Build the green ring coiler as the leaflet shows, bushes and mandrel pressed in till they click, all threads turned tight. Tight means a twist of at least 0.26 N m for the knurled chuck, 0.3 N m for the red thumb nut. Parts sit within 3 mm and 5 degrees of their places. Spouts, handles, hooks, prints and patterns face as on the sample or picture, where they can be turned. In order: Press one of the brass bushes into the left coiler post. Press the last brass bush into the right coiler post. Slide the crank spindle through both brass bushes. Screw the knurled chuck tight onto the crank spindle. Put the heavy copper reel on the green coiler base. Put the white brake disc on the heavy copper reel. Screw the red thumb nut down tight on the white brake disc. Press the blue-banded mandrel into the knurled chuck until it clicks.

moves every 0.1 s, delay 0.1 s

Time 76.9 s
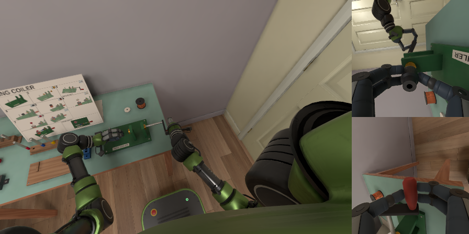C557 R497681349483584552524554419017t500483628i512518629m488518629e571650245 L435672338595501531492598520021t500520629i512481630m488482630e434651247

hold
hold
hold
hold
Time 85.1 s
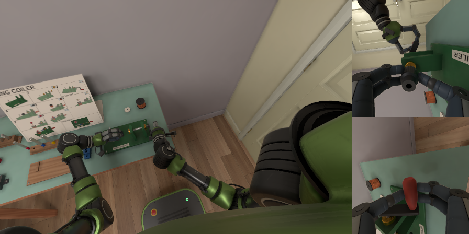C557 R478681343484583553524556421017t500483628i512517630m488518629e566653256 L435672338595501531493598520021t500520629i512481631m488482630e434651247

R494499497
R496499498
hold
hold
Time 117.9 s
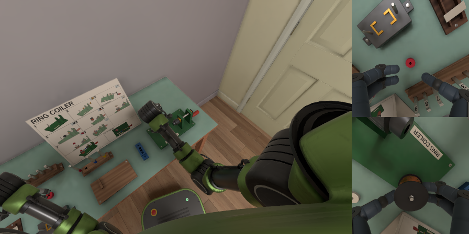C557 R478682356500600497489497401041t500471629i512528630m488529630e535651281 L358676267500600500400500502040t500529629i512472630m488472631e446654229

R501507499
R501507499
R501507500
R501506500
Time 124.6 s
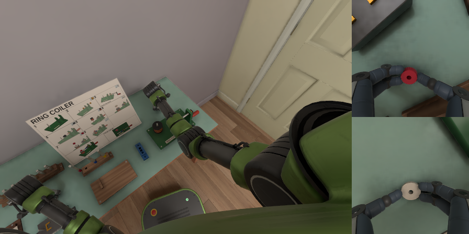C557 R474695400500600500497500400029t500477629i512523631m488523631e521636311 L358695268500600500400500502021t500519628i512481631m488481631e450654227

hold
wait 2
R501489498499499500500 L501490500
R501479495 L505479501500501500500
R502469484499500500500i500497499m500497499 L516464505499503499500
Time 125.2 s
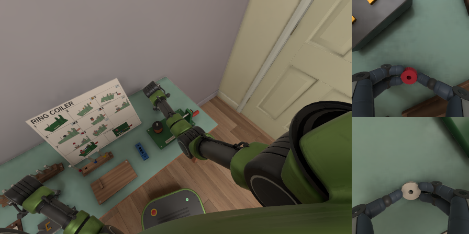C557 R474694400500600500498500400025t500479628i512522630m488521630e522636310 L358693268500600500400500502021t500519628i512481631m488481631e450654227

R503464470500501500500t500502499i500497499m500497499 L531454509498506499500
R504459452500503500500t500501502i500498501m500497501 L545446514497509498500
R505461449t500503502i500496501m500496501 L547451514496510498500
R504473461500502500500i500496501m500496501 L534466510
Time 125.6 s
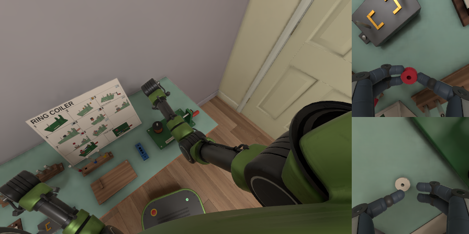C557 R475683391500600500496500400020t500481629i512519630m488518630e524641302 L367680271501600498400501509021t500519628i512481631m488481631e452654225

R503486479t500505500i500495500m500495500
Rt500505500i500495500m500495500 Lt500494498
Rt500505500i500495500m500495500
Rt500505500i500495500m500495500
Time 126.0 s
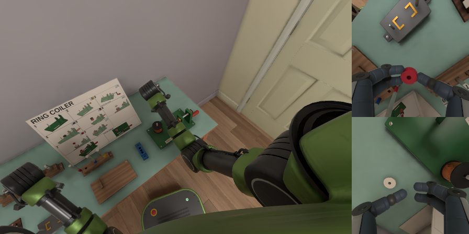C557 R475678384500600500495500400009t500487629i512513631m488513631e525643300 L373674273502600495401502513021t500519628i512481631m488481631e451654226

Rt500505500i500495500m500495500
Rt500505500i500495500m500495500
R501500502t500493500i500506500m500506500
R500502509500502500500t500483500i500516500m500516500
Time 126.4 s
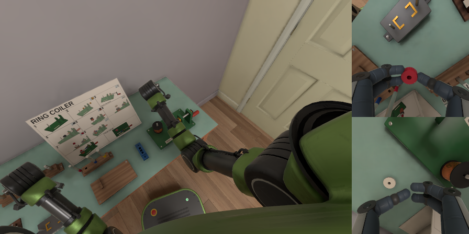C557 R475678384500600500495500400000t500492629i512508631m488507631e525643300 L373674273502600495401503513021t500519629i512481631m488481630e451654226

R499504520500505500500t500477500i500519500m500522500
R498508533500509500500t500483500i500518500m500518500
R498509541500511500500i500511500
R498509538501510500500
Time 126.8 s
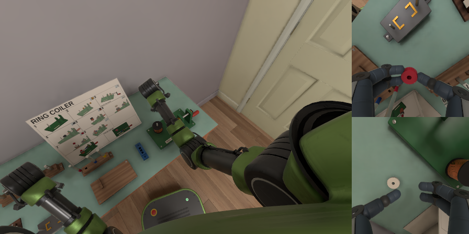C557 R475679390500600499490499401042t500470630i512528631m488529631e522639306 L373674273502600495401503513021t500519629i512481631m488481630e451654226

R500506530501508500500
R500503518
R501501509
R500500504501501501500
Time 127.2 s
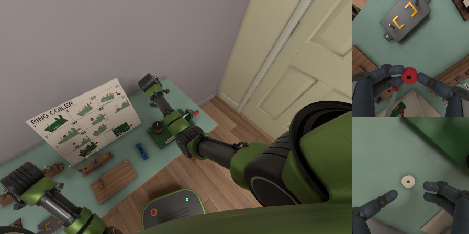C557 R474682400500600500481500402047t500468630i512531631m488531631e520634311 L373674273502600495401503513021t500519629i512481631m488481630e451654225

hold
hold
hold
hold
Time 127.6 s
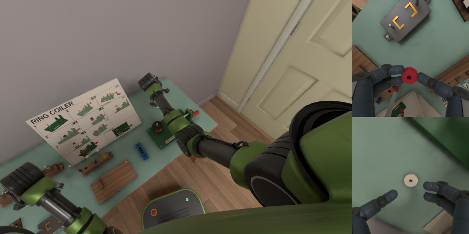C557 R474682401500600500481500402047t500468630i512531631m488532631e519634312 L373674273502600495401503513021t500519629i512481631m488481630e451654225

R501506499
R501513499
R501524499
R501531500
R501531499 Li500508496
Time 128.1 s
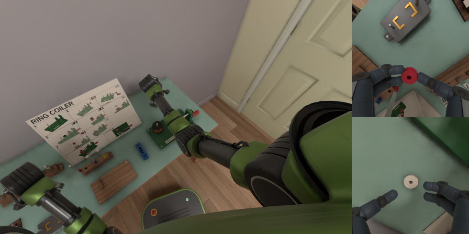C557 R474686401500600500481500402047t500468630i512531631m488532631e520634312 L373674273502600495401503513021t500519629i512481631m488481630e451654225

R501526499500500500500
R501516499
hold
R501503500
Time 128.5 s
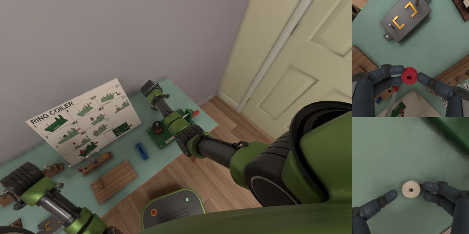C557 R474694400500600500481500402047t500468630i512531631m488532631e520634312 L373674273502600495401503513021t500519629i512481630m488481630e451654225

hold
hold
hold
hold
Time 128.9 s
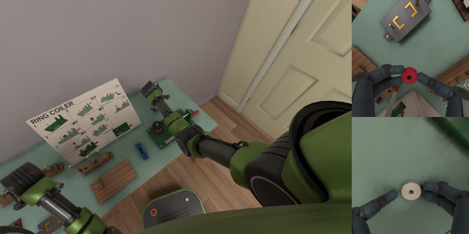C557 R474695401500600500481500402047t500468630i512531631m488531631e520634312 L373674273502600495401503513021t500519629i512481630m488481630e451654225

Rt500505500i500495500m500496500
hold
Rt500505500i500495500m500495500
Rt500505500i500495500m500495500
Rt500505500i500495500m500495500
Rt500505500i500495500m500495500
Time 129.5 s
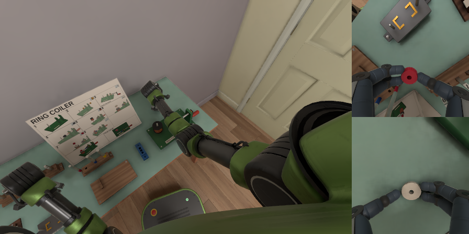C557 R474695401500600500481500402034t500475630i512525631m488526631e520634312 L373674273502600495401503513021t500519629i512481630m488481630e451654225

Rt500501500i500495500m500495500
Rt500502499i500498499m500498499
Rt500506497i500497498m500497498
Rt500510495i500495497m500495497
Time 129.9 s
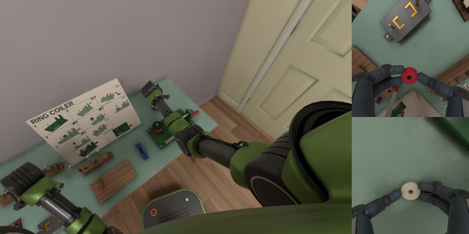C557 R474695401500600500481500402030t500476630i512522631m488523631e520634312 L373674273502600495401503513021t500519629i512481630m488481630e451654225

Rt500507497i500496498m500496498
Ri500495498m500495498
Rt500502500i500496499m500497499
Rt500503500m500496499
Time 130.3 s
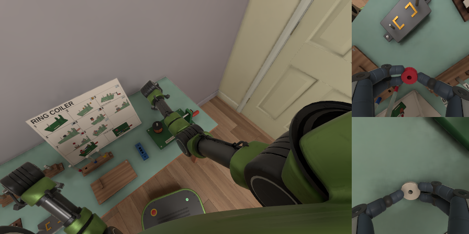C557 R474694401500600501481501402026t500480628i512522631m488523631e519634312 L373674273502600495401503513021t500519629i512481630m488481630e451654226

Rt500504499
Ri500495498
Rt500505498m500495498
hold
Rt500506498i500494498m500494498
Rt500507497i500493497 Lt500494498m500507496
hold
R501499499
R501491498
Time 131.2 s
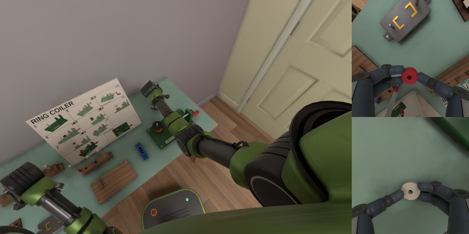C557 R474694401500600501481501402025t500480628i512522631m488523631e519634312 L373674273502600495401503513021t500520629i512481630m488481630e451654226

R501480495
R502470484500499500500
R502463470501498499500
R503459451502498499500
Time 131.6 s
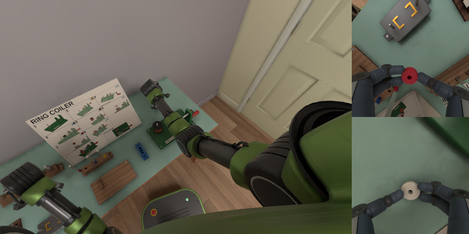C557 R474689398500600500481500402025t500480628i512521631m488522631e521636309 L373674273502600495401503513021t500520629i512481630m488481630e451654225

R504455437502497499500
R506454426502496499500
R507457420502496499500
R508469419502496499500
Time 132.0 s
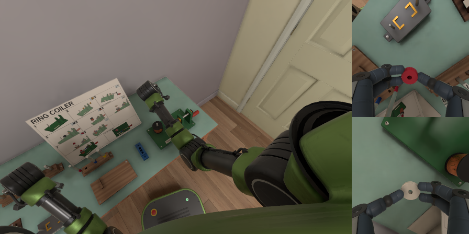C557 R475675380501600503484503401025t500480628i512521631m488522631e526645295 L373674273502600495401503513021t500520629i512481630m488481630e451654226

R508484424502496500500
R507499442502497500500
R505510462
R503512480
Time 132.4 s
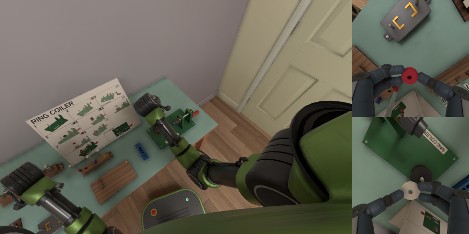C557 R477670359501600507488507401025t500480628i512521631m488522631e533650282 L373674273502600495401503513021t500520629i512481630m488481630e451654226

R501509491500499500500
hold
R501502498
hold
